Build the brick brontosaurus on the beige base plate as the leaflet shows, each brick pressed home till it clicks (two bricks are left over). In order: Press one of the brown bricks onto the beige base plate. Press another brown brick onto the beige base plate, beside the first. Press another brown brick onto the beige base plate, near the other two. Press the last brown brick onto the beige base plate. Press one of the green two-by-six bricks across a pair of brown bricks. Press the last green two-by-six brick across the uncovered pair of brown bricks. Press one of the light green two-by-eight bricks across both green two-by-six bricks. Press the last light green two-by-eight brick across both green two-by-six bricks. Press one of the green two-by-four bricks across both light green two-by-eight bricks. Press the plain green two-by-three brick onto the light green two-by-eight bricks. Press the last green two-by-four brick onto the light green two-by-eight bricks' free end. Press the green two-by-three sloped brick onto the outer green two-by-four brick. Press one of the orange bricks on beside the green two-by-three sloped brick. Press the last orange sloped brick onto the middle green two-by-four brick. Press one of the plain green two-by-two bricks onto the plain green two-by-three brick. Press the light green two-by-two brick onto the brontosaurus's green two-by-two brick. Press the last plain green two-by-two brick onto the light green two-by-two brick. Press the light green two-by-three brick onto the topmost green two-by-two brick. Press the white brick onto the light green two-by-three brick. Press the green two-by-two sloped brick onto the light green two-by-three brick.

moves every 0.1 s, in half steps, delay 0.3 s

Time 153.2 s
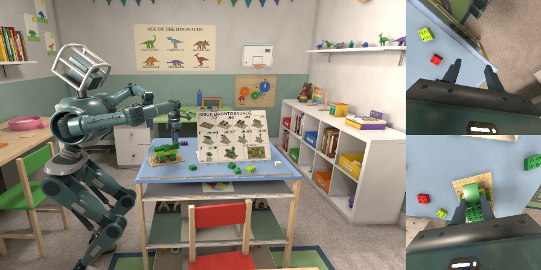C517 R463616582500600502541502409030e425560517 L412612645500600500449500586054e368556706

hold
R500512500499500501500 L503500500
R500498500500500500500
R500492500
R499490501500500500500
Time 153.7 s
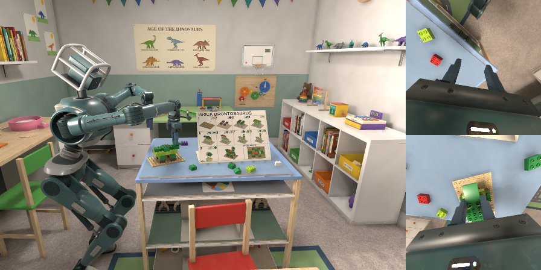C517 R463616582500600502541502409030e425560517 L411613645500600500449500586054e368556706

hold
R500502500
R500506500
R500508500
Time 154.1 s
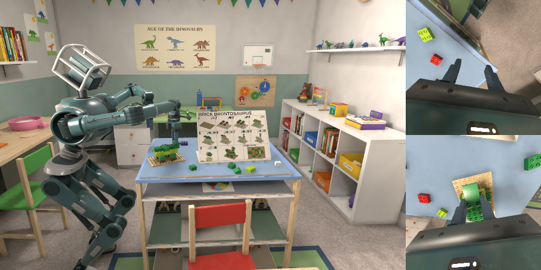C517 R462616582499600502541502409030e425559517 L412613645500600500449500586054e368556706

R500514500
R500520500
R500524500
R500524500
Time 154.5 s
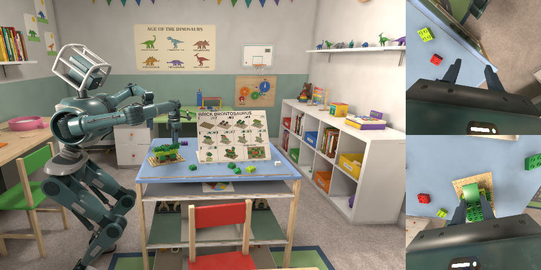C517 R462617582499600502541502409030e425560517 L412613645500600500449500586054e368556706

hold
hold
R500512500
R500502500500500500511
R500500500
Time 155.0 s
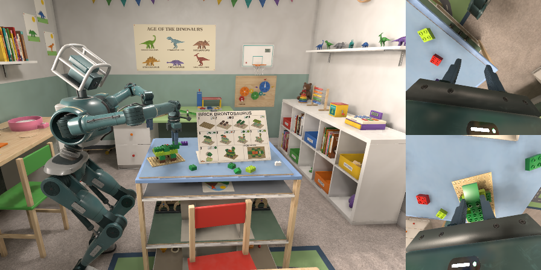C517 R462617582500600501541501409030e425560517 L411613645500600500449500586054e368556706

hold
hold
R500494500
R500468500500502500500
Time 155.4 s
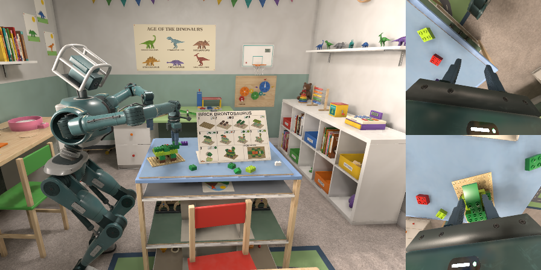C517 R463617582500600501541501409041e425560517 L412613645500600500449500586054e368556706

R496440496500506500500
R470440476499516499500
R443456452497524500513
R427472437499528501500
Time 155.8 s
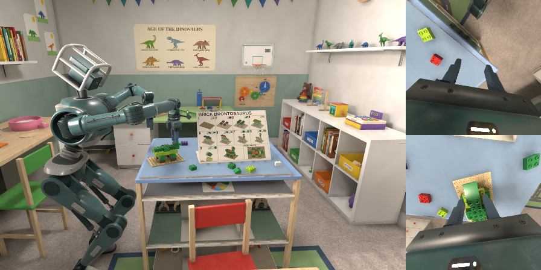C517 R462613582500600501540501408041e425559517 L412613645500600500449500586054e368556706

R421484434499530501500
R425492438499528501500e472480425
R437496449499522501500
R463500471499512501500
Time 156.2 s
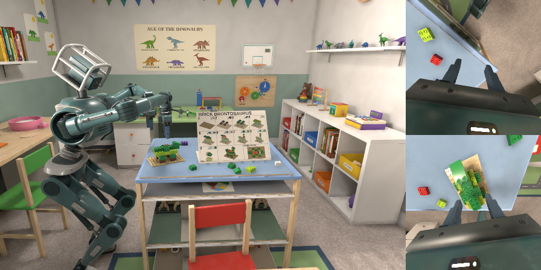C517 R450604572500600501524501403054e422552506 L412613645500600500449500586054e368556706

R486502491
hold
hold
B500501501
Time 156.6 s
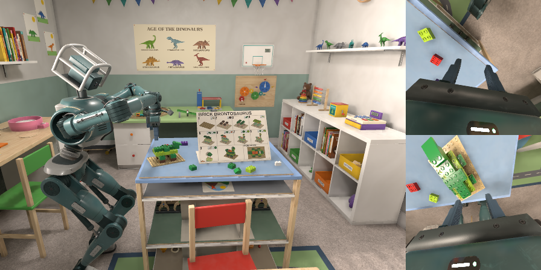C517 R440603564500600500511500401054e417549493 L412613645500600500449500586054e368556706

B500504507
R500500500 B499509520
B498516534
B497522547
B497528557
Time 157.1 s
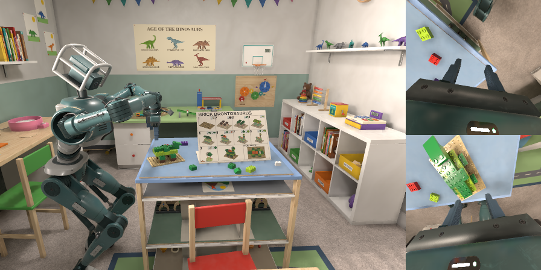C517 R440603566500600500512500401054e418549495 L411613647500600500448500585054e367556707

B496532566
B495534571
B495535573
B495534573
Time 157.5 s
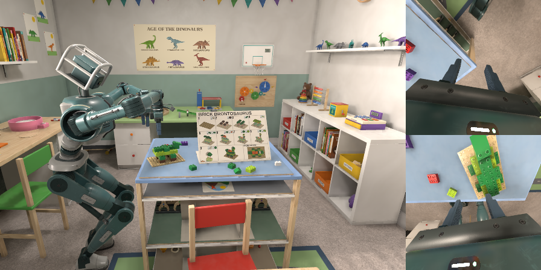C517 R438603591499600500527500404054e426549515 L398613667500600500436500577054e349556719

B496532569
B496529562
B497525553
B497520542
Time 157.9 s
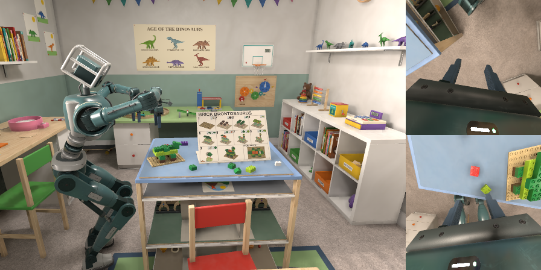C517 R429603628500600500547500412054e434549550 L374613694500600500421500561054e315556734

B498513528
B499506514
hold
hold
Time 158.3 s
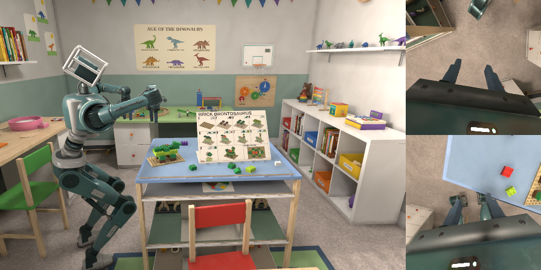C517 R418603652500600499559500419054e434549578 L354613708500600499413500549054e287556739

hold
hold
hold
B503502503
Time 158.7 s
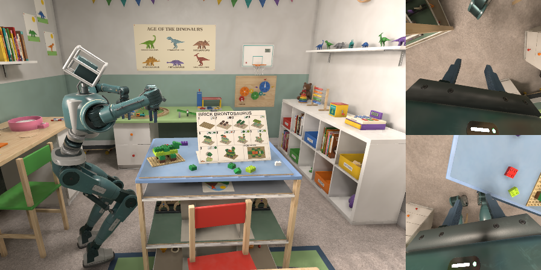C517 R418603653500600500560500420054e434549582 L352613709500600500412500548054e283556740

B509506511
B518513521
B526520531
B533525540
B539530548
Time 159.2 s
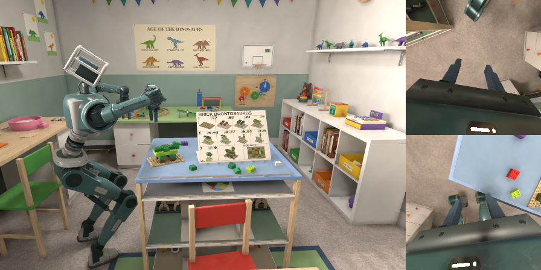C517 R418603658500600500562500421054e435549584 L351612712500600500411500546054e283556741

B544534553
B547537557
B549539560
B549539562
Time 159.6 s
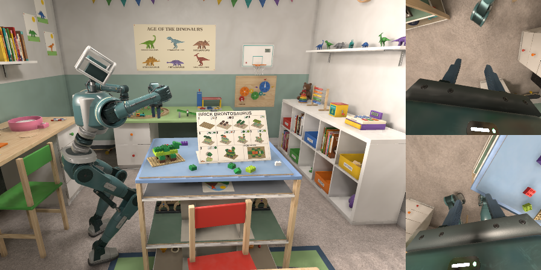C517 R417603687500600500571500430054e442549613 L344613733500600500406500534054e273556752

B549539561
B547537558
B543534553
B538530548
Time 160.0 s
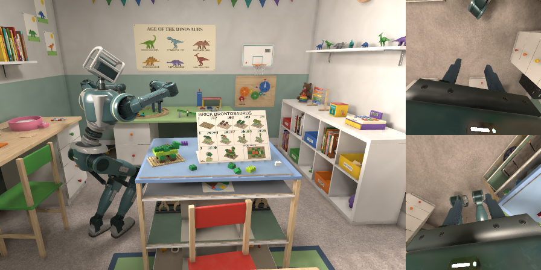C517 R409603729500600499582500443054e447549660 L329613761500600500401500517054e257556767

B533525540
B526519532
B518513522
B509507512
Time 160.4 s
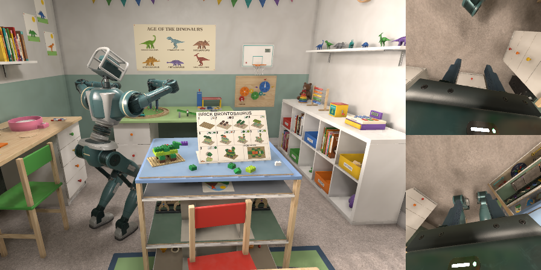C517 R396603763500600499590500457054e444549703 L312613783500600500400500502054e239556777

hold
hold
hold
hold
